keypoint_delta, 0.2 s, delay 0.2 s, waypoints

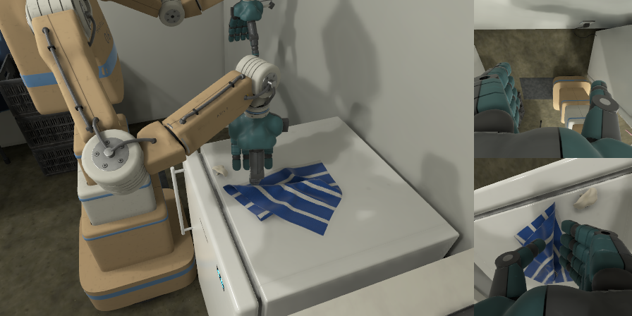R 46 588 635, 1 100 1, -6 -1 100, 30, tips 0 -29 180, 43 26 184, 14 26 184, -14 26 184, -43 26 184. L 47 562 1412, 1 100 0, 33 0 -94, 156, tips 0 97 180, 43 -93 183, 14 -93 183, -14 -93 183, -43 -93 183. Camera 667, 0 65 76, 100 0 0

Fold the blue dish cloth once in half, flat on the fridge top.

R562501453504500496496500504t500499499i500500500m500501500r500501500l500499500 L501500500499500499499500499
